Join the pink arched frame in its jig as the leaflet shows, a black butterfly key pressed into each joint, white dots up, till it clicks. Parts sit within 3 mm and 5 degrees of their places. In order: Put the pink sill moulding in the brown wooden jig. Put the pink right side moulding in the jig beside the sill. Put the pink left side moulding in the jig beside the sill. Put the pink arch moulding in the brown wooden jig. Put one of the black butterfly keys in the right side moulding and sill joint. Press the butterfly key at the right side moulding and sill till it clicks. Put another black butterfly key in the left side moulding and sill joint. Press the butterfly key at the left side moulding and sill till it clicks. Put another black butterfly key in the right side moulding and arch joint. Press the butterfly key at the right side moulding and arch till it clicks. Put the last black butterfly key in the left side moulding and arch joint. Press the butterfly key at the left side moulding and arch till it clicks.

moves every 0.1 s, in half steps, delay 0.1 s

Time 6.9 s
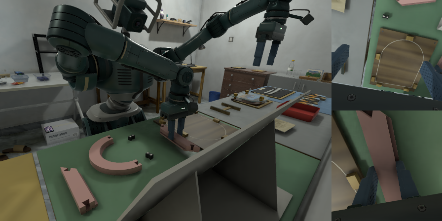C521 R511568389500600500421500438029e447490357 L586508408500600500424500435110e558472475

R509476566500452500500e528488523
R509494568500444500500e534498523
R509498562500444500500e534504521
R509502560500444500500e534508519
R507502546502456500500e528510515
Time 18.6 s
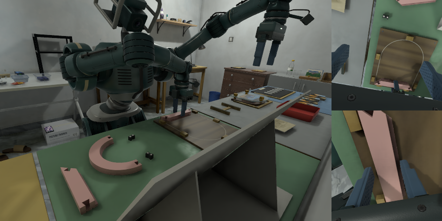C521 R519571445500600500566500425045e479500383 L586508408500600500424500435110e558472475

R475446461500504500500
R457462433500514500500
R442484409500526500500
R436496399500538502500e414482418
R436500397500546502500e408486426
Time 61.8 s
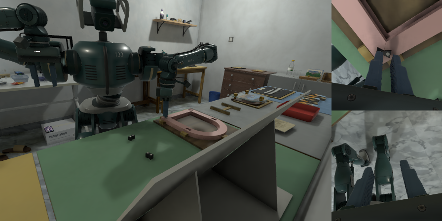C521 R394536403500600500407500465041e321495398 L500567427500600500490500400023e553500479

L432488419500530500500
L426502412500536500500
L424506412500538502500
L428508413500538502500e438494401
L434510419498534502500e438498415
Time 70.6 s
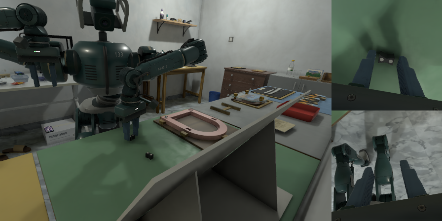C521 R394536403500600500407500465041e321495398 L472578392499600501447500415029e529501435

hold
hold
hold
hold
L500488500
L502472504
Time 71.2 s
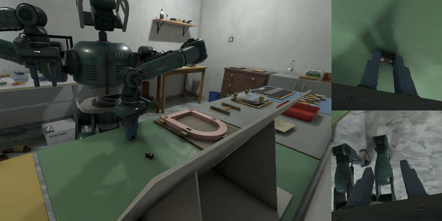C521 R394536403500600500407500465041e321495398 L472577392499600501447500415021e529500435

L516454518
L535448533500502500500
L557462557500514500500e551480569
L576482574500530498500e566494589
L586492582500540498500e570510603
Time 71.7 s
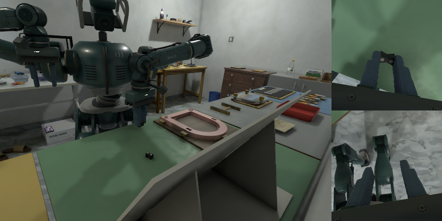C521 R394536403500600500407500465041e321495398 L483567403499600500438499422021e540496451

L588496584502546498500e566520613
L586498584502548498500e556530619
L584498584502550498500e547538625
L586500586502550498500e535548633
L586500586502550498500e521556638
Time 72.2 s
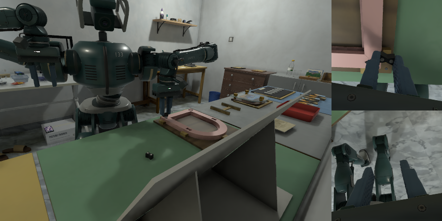C521 R394536403500600500407500465041e321495398 L507566427500600499410499457021e554505485

L584502586502550498500
L582502586502550498500
L578504584502546498500
L574504580502540498500
L561506567502528498500
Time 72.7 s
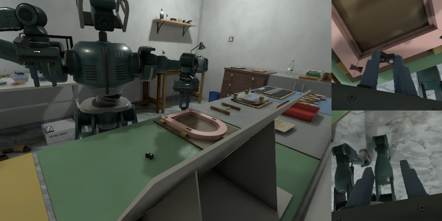C521 R394536403500600500407500465041e321495398 L528566450499600499400499499021e550525521

L549508551502516498500
L533512533
L518512520
hold
L502502502
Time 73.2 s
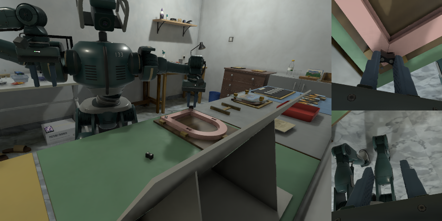C521 R394536403500600500407500465041e321495398 L536568458500600500400500507021e545532531

hold
L500500500500502500500
Le500508496
hold
hold
hold
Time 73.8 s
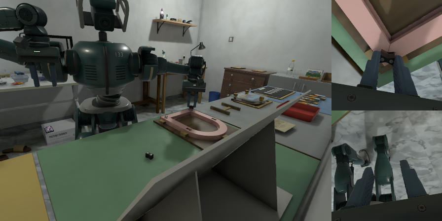C521 R394536403500600500407500464041e321495398 L536568458500600500400500507021e545533530

L498504500500498500500
L498510502
L498510502
L500508500
L500508500
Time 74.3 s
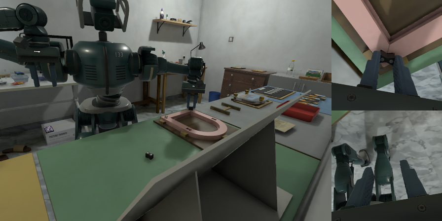C521 R394536403500600500407500465041e321495398 L535570459500600500400500507021e544533531

L500508500
L500510500
L500510500
hold
hold
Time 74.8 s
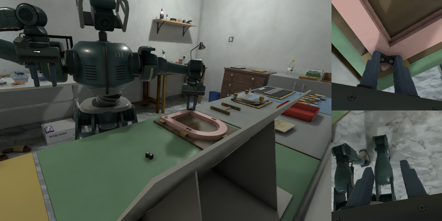C521 R394536403500600500407500465041e321495398 L535573459500600500400500507021e544533532

hold
L500500500500500500510
L500500500500500500508
hold
hold
L500496500
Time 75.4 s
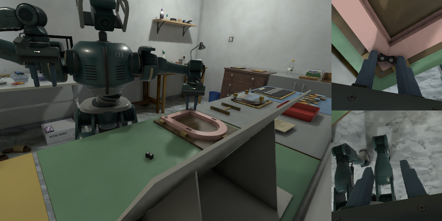C521 R394536403500600500407500465041e321495398 L535573459500600500400500507029e544533532

L500488500
L500486498
hold
L500498500
L500500502500500500478
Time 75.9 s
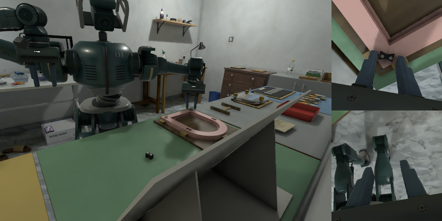C521 R394536403500600500407500465041e321495398 L535570458500600500400500507029e544533531

L500500500
hold
L500500500
hold
hold
hold
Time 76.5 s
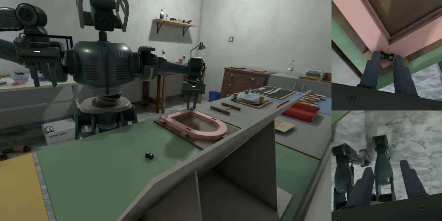C521 R394536403500600500407500465041e321495398 L535570458500600500400500507013e544533531

hold
hold
L500508500
L500514500
L500514500
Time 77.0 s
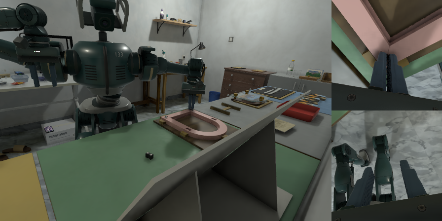C521 R394536403500600500407500465041e321495398 L535572459500600500400500507004e544533531

L500512500
L500516500
L500520500
L500522500
L500526500
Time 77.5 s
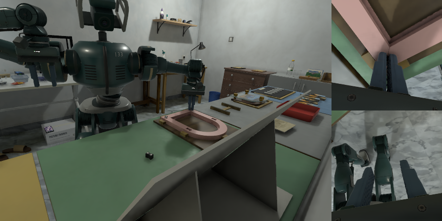C521 R394536404500600500407500464041e321495398 L535572459501600499400501507004e544533532

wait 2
L500514500
L502500496502500502540
L518478482
L535460463
L557460443
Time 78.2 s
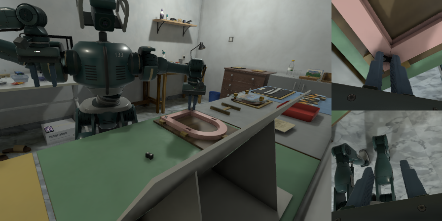C521 R394536403500600500406500465041e321495398 L538569456500600500400500507022e547529527

L572472426498498500500
L580486420498492500500
L582494418500482500500
L584500418500468500500
L584506418498454500500e512456422
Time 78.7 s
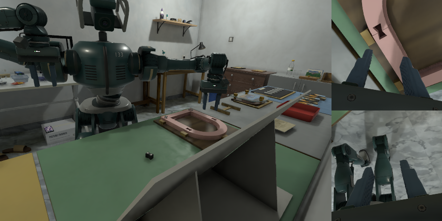C521 R394536403500600500407500464041e321495398 L559564435499600500400499496044e555518507

L584510420498448500500
L584510420500448498500
L580516422500452498500
L575514428498456498500
L561512441498466500500
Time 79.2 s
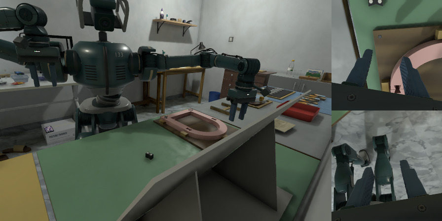C521 R394536403500600500407500465041e321495398 L582567414499600501412500453044e555510481

L547510453500476500500
L533508469500486498500
L520504482
L510502492
hold
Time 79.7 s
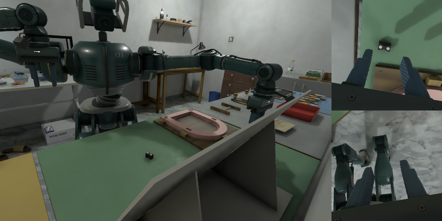C521 R394536403500600500407500464041e321495398 L591569405500600500420500439044e552511468

hold
hold
L504514504
L508528506500500500490
L506536504e500506500
L502534502
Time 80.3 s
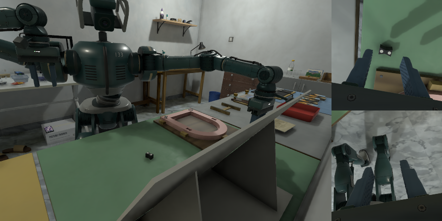C521 R394536403500600500407500465041e321495398 L593573405500600500420500440036e552512468

L500524498
L500516500
L500508500
hold
hold
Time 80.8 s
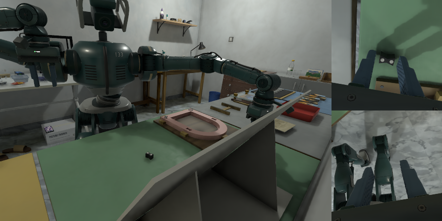C521 R394536403500600500407500465041e321495398 L593578406500600500420500440034e552513468

L500500500500498502476
hold
L500500498500500500500
hold
hold
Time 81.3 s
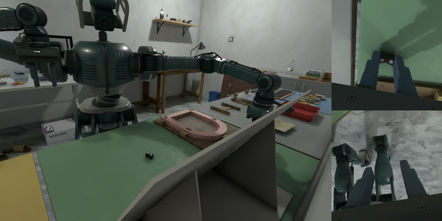C521 R394536403500600500407500465041e321495398 L593578405500600500421500439021e552514468

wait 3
L500488500
L498472500
L486450502500502500500
L472436503500506500500
L448448501500524500500
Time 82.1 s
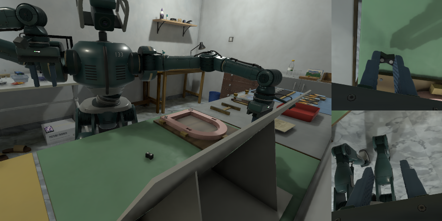C521 R394536403500600500407500465041e321495398 L591570405500600500420500440021e553510471

L426470500500542500500
L422488502500550500500e505486534
L426496502502554500500
L428500499502554500500
L430500499500554500500
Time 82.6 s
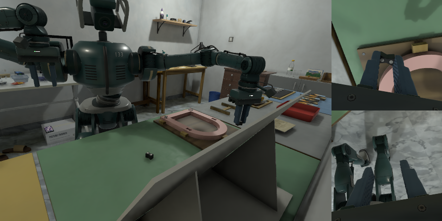C521 R394536403500600500407500465041e321495398 L571564405500600500402500478021e554507479

L430500501500554502500
L428500499500554502500
L428500499500554500500
L430500499500554500500e498492498
L430500499500554500500
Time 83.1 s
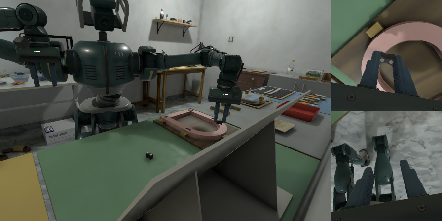C521 R394536403500600500407500465041e321495398 L551564405500600500405500530021e554507480

L430498499500554500500
L432500501500552500500
L434504499500546502500
L440512499500534502500
L448518499500522500500
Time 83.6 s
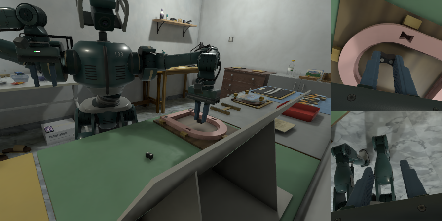C521 R394536403500600500407500465041e321495398 L533564405500600500429500570021e553506477

L468520501500510500500
L484518500e498496494
L496512500
L500502498500500500500
hold
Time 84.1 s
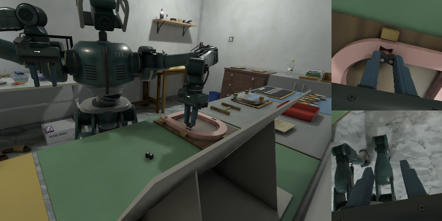C521 R394536403500600500407500465041e321495398 L526569405500600500434500575021e553506475

L500500500
hold
L500504498
L498508494
L498508494
L498506496
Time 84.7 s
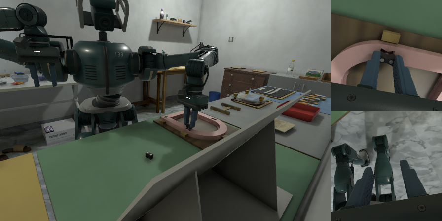C521 R394536403500600500407500465041e321495398 L526570404500600500434500575021e553506474

L500508500
L500510500
L500510500
L500508500
L500508500
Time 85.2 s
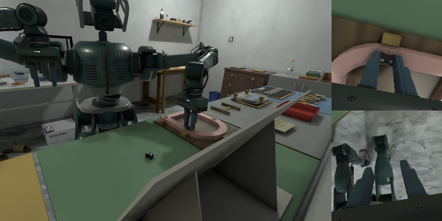C521 R394536403500600500407500465041e321495398 L526572404500600500434500575021e553507473

hold
hold
hold
L500500500500500500510
L500500500500500500508
hold
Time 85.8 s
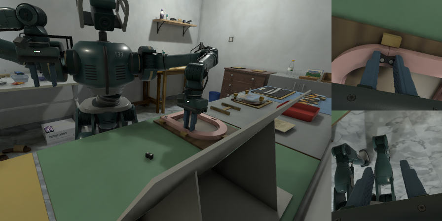C521 R394536403500600500407500465041e321495398 L526573404500600500434500575030e553507473

hold
L500496500
L500488502
L500484502
hold
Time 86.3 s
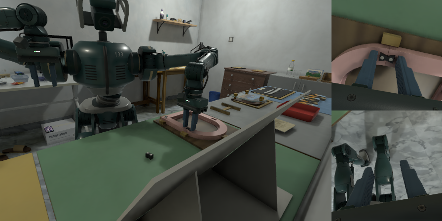C521 R394536403500600500407500465041e321495398 L526571404500600500434500575029e553507474

hold
L500502500500500500478
hold
L500500500
hold
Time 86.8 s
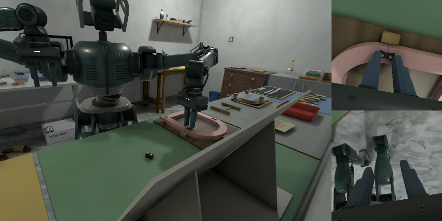C521 R394536403500600500407500465041e321495398 L526571404500600500434500575010e553507474

hold
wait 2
L500506500
L500514500
L500516500
L500512500
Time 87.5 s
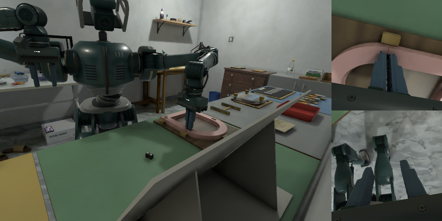C521 R394536403500600500407500465041e321495398 L526572404500600500434500575004e553507474

L500514500
L500520500
L500522500
L500524500
L500526498
hold
